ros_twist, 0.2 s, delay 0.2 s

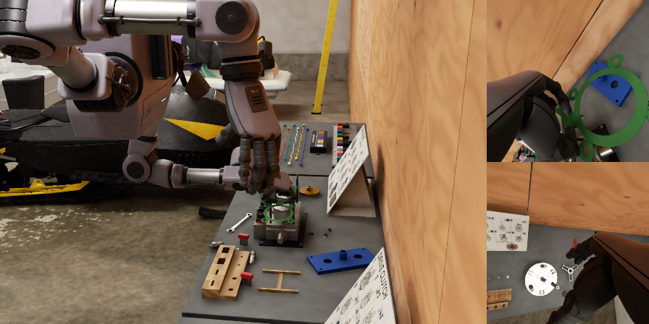R 377 -457 1452, -40 23 -89, 71 -54 -46, 96, tips 15 -12 123, 26 105 124, 5 106 125, -16 106 122, -40 102 103. L 359 360 1020, 0 43 -90, -98 -18 -9, 10, tips 15 -28 109, 22 -61 110, 5 -44 66, -12 -42 59, -27 -39 53. Base. Camera 520 -1301 1753, -16 93 -33, 99 16 -2

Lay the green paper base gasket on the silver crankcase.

right_twist: {linear: {x: 0.000, y: 0.000, z: 0.000}, angular: {x: 0.00, y: 0.00, z: 0.00}}
right_gripper: {position: 0.096}
right_thumb: {thumb_x: 0.000, thumb_y: 0.000, thumb_z: 0.000}
right_index: {index_x: 0.000, index_y: 0.000, index_z: 0.000}
right_middle: {middle_x: 0.000, middle_y: 0.000, middle_z: 0.000}
right_ring: {ring_x: 0.000, ring_y: 0.000, ring_z: 0.000}
right_little: {little_x: 0.000, little_y: 0.000, little_z: 0.000}
left_twist: {linear: {x: 0.000, y: 0.000, z: 0.000}, angular: {x: 0.00, y: 0.00, z: 0.00}}
left_gripper: {position: 0.000}
left_thumb: {thumb_x: 0.000, thumb_y: 0.000, thumb_z: 0.000}
left_index: {index_x: 0.000, index_y: 0.000, index_z: 0.000}
left_middle: {middle_x: 0.000, middle_y: 0.000, middle_z: 0.000}
left_ring: {ring_x: 0.000, ring_y: 0.000, ring_z: 0.000}
left_little: {little_x: 0.000, little_y: 0.000, little_z: 0.000}
cmd_vel: {linear: {x: -0.016, y: 0.239}, angular: {z: -0.01}}
